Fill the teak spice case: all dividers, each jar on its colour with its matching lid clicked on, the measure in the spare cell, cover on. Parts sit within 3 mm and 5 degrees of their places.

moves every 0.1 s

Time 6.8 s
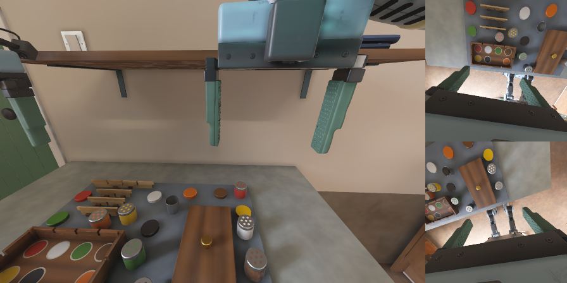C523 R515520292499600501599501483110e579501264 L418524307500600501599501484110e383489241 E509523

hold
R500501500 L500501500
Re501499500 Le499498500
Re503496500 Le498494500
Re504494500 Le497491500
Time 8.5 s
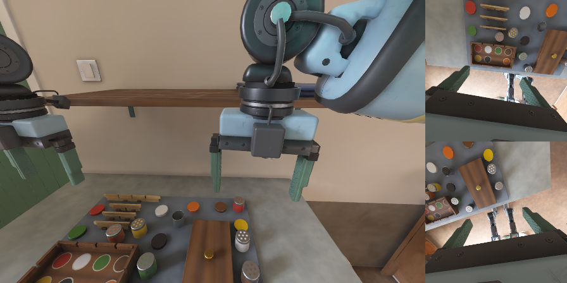C523 R517545299499600501599501484110e586512271 L419549314499600501599501484110e379496247 E509523

hold
hold
hold
hold
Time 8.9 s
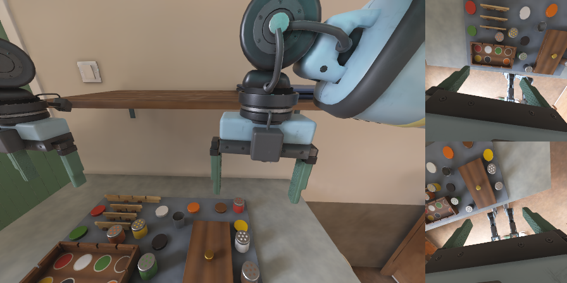C523 R517546299499600500599501484110e586513271 L419550314500600501599501484110e379496248 E509523

R503510508500513500460 L504514501
R507522517500525500460 L508531502
R511531525500529500460 L510543504
R512536529500529500460 L512549505
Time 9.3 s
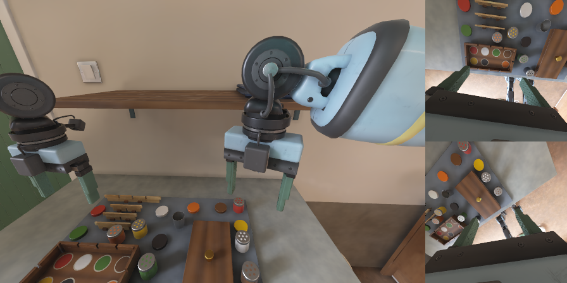C523 R520556307499600500587501450073e588516272 L423564315499600500599501484110e379498251 E509523

R513538530500529500460 L513551505
R513537530500529500460e503514505 L513551505
R513537530500529500467e501513505 L513551505
R513537531501529500500 L513551505
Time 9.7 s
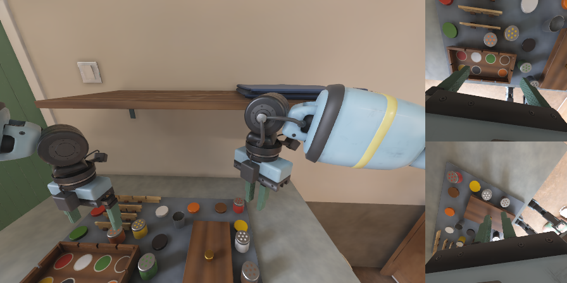C523 R526573321500600500556500417018e589523275 L429588318499600500599501483110e382502262 E509523

R513537531500529500500 L510546504
R513537531500529499500 L506538502
R513538530500529499500 L503522501
R512538528501529500500
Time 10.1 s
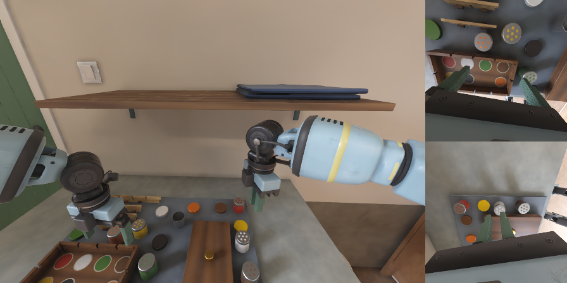C523 R532590334500600499514499401018e586532278 L431601319500600500599500483110e386506270 E509523

R509536521501528500500
R506531514500526500500
R503518507500516500500 L499500500
R501506502 L499500500499500500500
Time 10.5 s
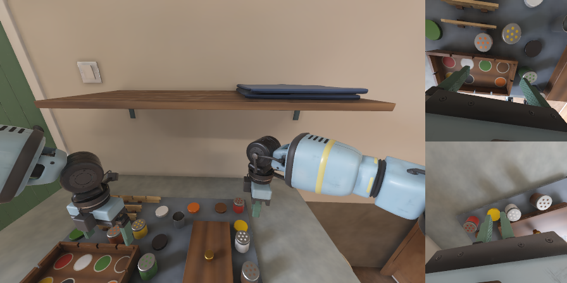C523 R534601339500600499484499401018e584539280 L431601319500600500599500483110e385506270 E509523

R500500500501501500500
hold
hold
hold
B500502500
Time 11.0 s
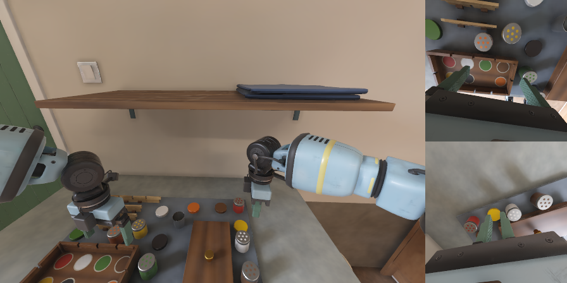C523 R534601340500600500483500401018e584539280 L431601319500600500599500483110e386506271 E509523

B500504501
B501507501
B501511502
B501514502
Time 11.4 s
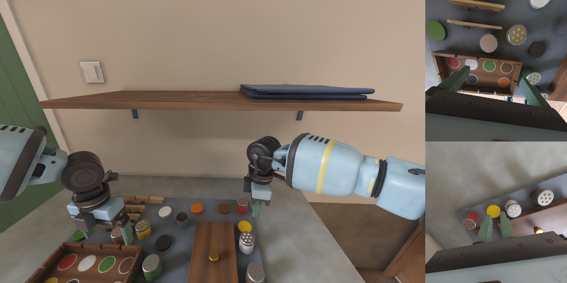C523 R534601340500600500483500401018e584539280 L431601319500600500599500483110e385506271 E509523

B501517503
B502520503
B502522504
B502524504
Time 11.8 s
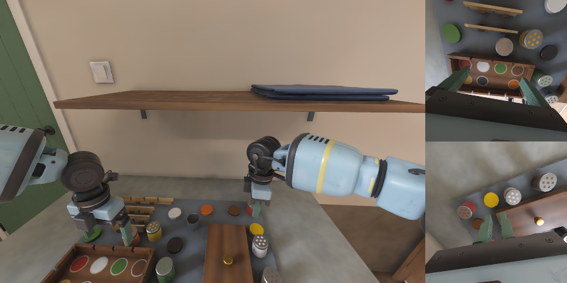C523 R534601339500600500483500401018e585539280 L431601319500600500599500483110e387506270 E509523

B502527504
B502529505
B503531506
B503533506
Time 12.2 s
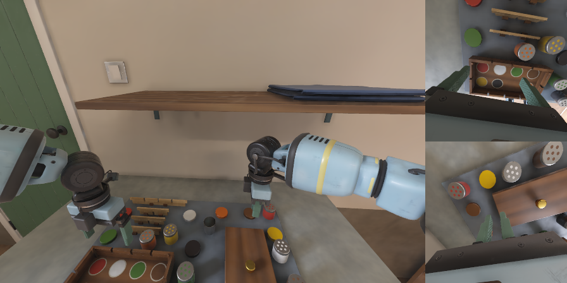C523 R534601340500600500483500401018e586539280 L431601319500600500599500483110e387506270 E509523

B503535505
B503536505
B503536506
B503537507
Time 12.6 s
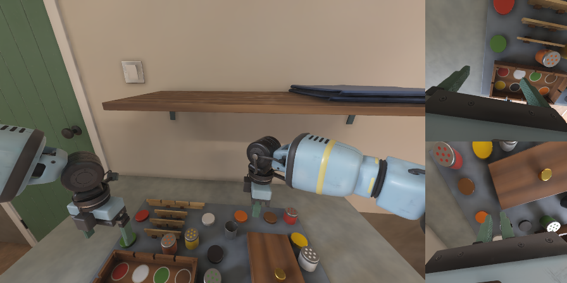C523 R534601339500600500483500401018e586539280 L431601319500600500599500483110e388506270 E509523

B503538507
B503539506
B503539506
B503539506
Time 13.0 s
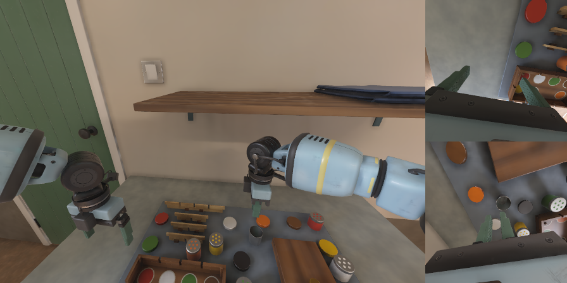C523 R534601339500600500483500401018e586539280 L431601319500600500599500483110e388506270 E509523

B503538506
B503537506
B503536507
B503535506
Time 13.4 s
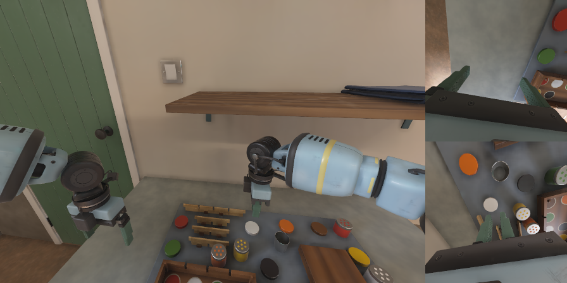C523 R534601339500600500483500401018e586539280 L431601319500600500599500483110e388506270 E509523

B503534506
B503532505
B502530505
B502528505
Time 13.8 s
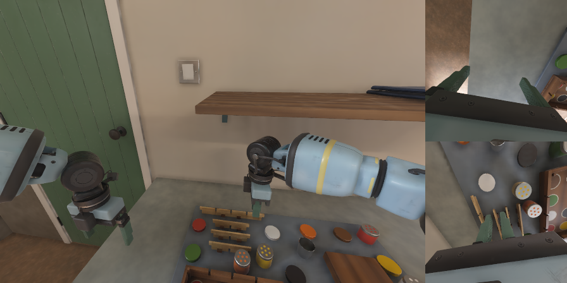C523 R534601339500600500483500401018e586539280 L431601319500600500599500483110e387506270 E509523

B502526504
B502524504
B502521504
B502518503
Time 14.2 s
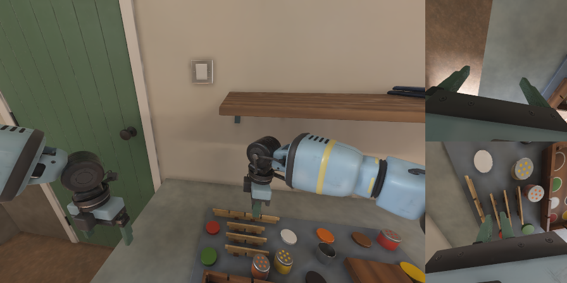C523 R534601339500600500483500401018e584539280 L431601319500600500599500483110e386506270 E509523

B501516502
B501513502
B501510502
B501506501
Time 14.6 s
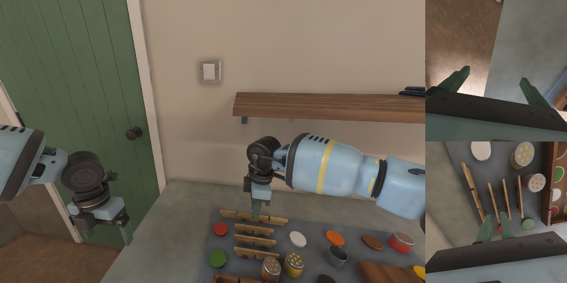C523 R534601339500600500483500401018e584539280 L431601319500600500599500483110e386506271 E509523

L501500500 B500503500
hold
hold
hold
hold
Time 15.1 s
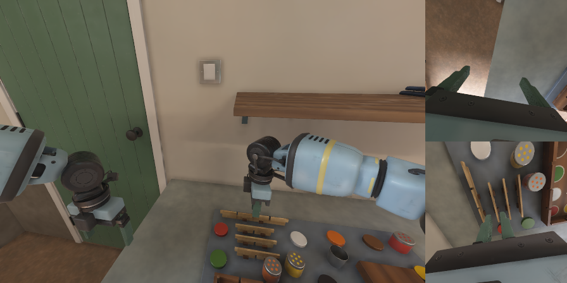C523 R534601339500600500483500401018e584539280 L431601319500600500599500483110e386506271 E509523

E493509
E474532
E448565
E425593
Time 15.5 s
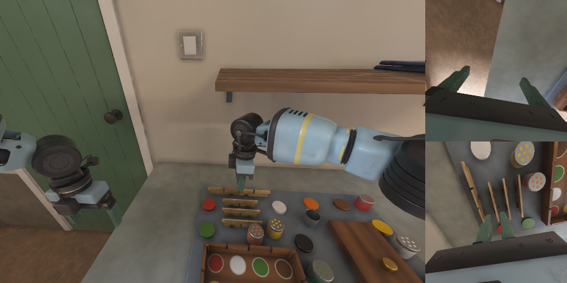C533 R519597344500600500497500400018e576535292 L419597309500600500600500497110e381503256 E502533

E414607
E418601
E439576
hold
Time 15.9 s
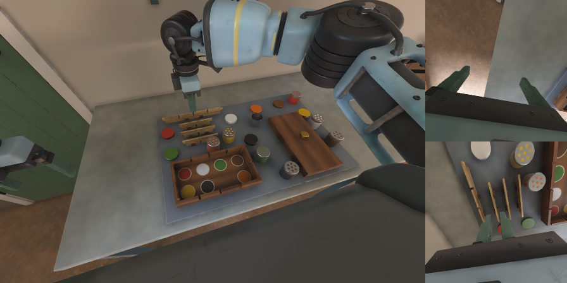C556 R480589348500600500529500404018e551527317 L397589283500600500596500529110e378494220 E483556

hold
hold
hold
hold
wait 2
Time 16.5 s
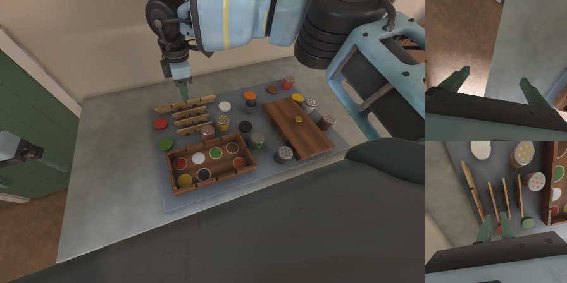C558 R477588348500600500532500405018e549526319 L396588281500600500595500532110e378493217 E481558

R498509512
R496518525
R495524530
R495523528
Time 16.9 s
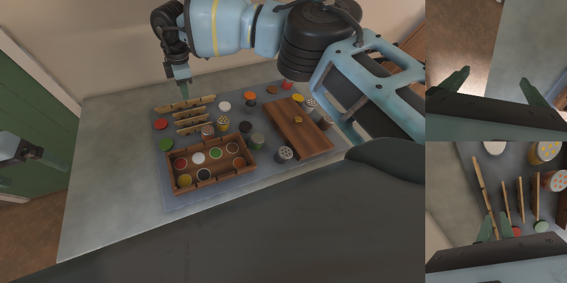C558 R475596358500600500532500405018e542532318 L396588281500600500595500532110e378493217 E481558

R497514517
R499504506
R500500501
R500500500
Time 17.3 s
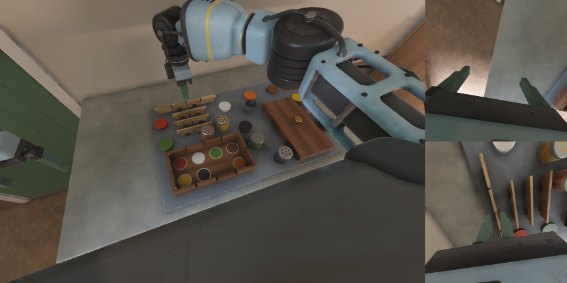C558 R475598361500600500532500405018e538535317 L396588281500600500595500532110e378493217 E481558

R500502500
R498511500
R497520500
R498523500
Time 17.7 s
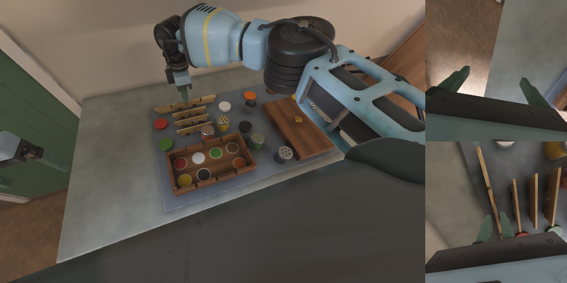C558 R474604361500600500532500405018e537538317 L396588281500600500595500532110e378493217 E481558

R500521501
R500516500
R500511500
R500506500
